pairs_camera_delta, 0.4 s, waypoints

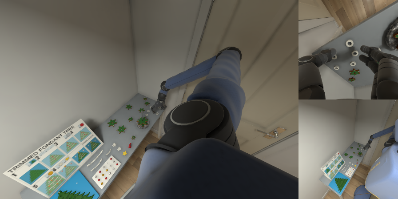R 95 116 1101, -9 59 80, -92 25 -29, 68, tips 0 -46 173, 15 44 175, -15 44 175. Base. Head -55 43. Camera 900, 0 -73 -68

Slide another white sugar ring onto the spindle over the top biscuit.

position x=+0 y=+15 z=+13 rotation rx=+0.2 ry=+0.0 rz=+0.1 grip=-23 thumb thumb_x=+0 thumb_y=+12 thumb_z=-14 index index_x=+0 index_y=-13 index_z=-15 middle middle_x=+0 middle_y=-13 middle_z=-15
